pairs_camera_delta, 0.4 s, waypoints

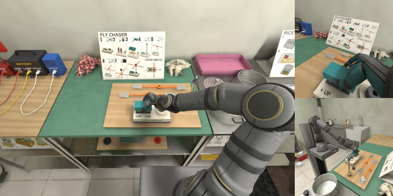R -19 34 740, -56 52 64, 0 -77 64, 25, tips 12 14 104, 12 65 105, 6 37 53. Base. Head 1 50. Camera 698, 0 -64 -77

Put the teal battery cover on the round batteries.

position x=+2 y=+6 z=+11 rotation rx=-2.5 ry=-0.9 rz=+0.5 grip=-15 thumb thumb_x=+1 thumb_y=+20 thumb_z=-4 index index_x=+2 index_y=-20 index_z=-4 middle middle_x=+0 middle_y=+0 middle_z=+0 | base forward=+0 left=+0 turn_left=+0.0 | head pan=-0.1 tilt=+0.0
